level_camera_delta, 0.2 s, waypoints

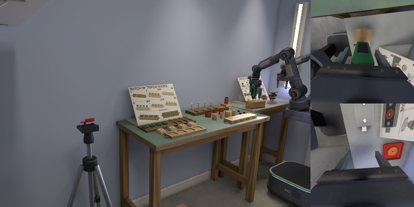R 1373 382 2485, 0 100 0, -55 0 84, 80. L 961 389 2207, 0 100 0, -40 0 92, 80. Base. Camera 548, 0 23 97, 100 -2 0

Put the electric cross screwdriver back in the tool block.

R500500500 L500497500500500500500 B500500500
